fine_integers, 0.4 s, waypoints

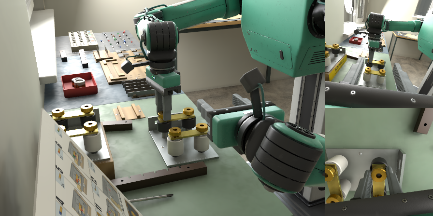R 565 138 80, 0 1 -100, 9 -100 -1, 29. L 569 437 231, -10 -99 -5, -100 10 1, 58. Base. Camera 879 964 504, -32 -85 -42, -93 37 -3
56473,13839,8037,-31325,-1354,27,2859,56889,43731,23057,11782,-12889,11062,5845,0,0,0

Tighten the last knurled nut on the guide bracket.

56415,13737,8110,-28975,12038,131,27,56872,43674,23064,11770,-12879,11084,5845,14,9,4
